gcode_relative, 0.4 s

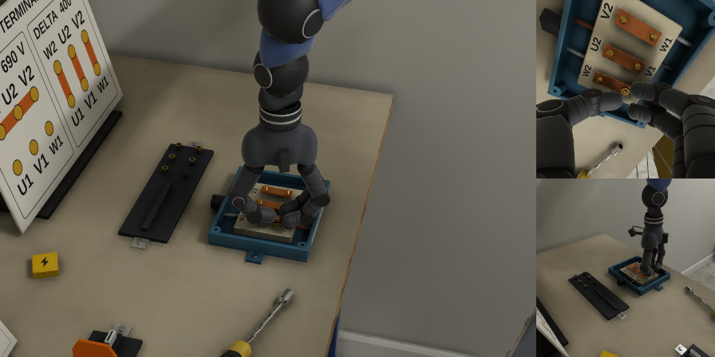R 632 -152 836, -3 2 -100, -67 -74 1, 7, tips 0 -15 159, 15 14 160, -15 14 160. Base. Camera -25 680 1718, 50 -62 -60, -77 -64 2

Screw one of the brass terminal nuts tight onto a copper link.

G91 G1 X-2.0 Y-5.3 Z0.1 A0.2 B0.0 C40.9 S6.8
